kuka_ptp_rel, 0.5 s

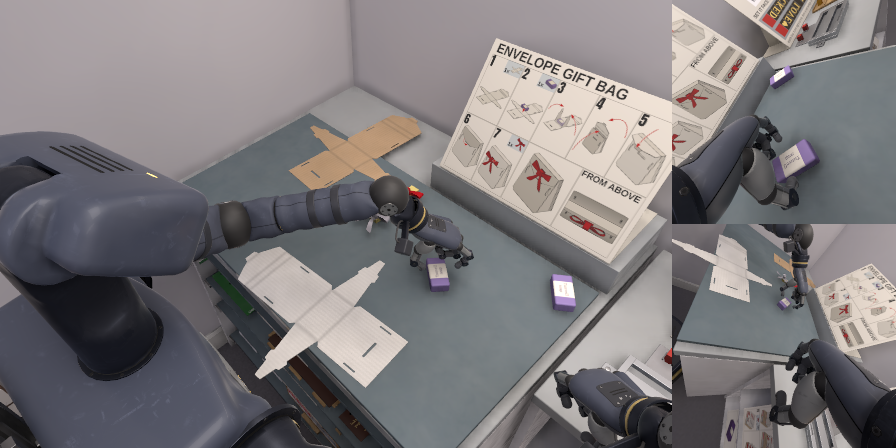R joints 57 91 -62 114 112 -55 -41, 426 -361 937, 1 0 -100, 57 82 0, 20, tips 16 22 106, 17 71 108, 6 43 74, -10 40 66, -21 39 60. L joints 54 15 -56 81 49 -67 4, 602 -21 842, 0 0 -100, -68 73 0, 38, tips 15 -10 114, 15 -83 115, 6 -44 75, -10 -40 66, -21 -39 60. Torso joints 658. Base. Camera 32 -340 1652, 47 51 -72, 68 -73 -7

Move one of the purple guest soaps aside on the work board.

R: PTP_REL {A1 -0.01, A2 -0.11, A3 -0.02, A4 -0.16, A5 0.01, A6 -0.04, A7 -0.06}
L: PTP_REL {A1 -1.78, A2 -0.28, A3 -0.58, A4 -1.93, A5 -1.03, A6 2.66, A7 -0.96}
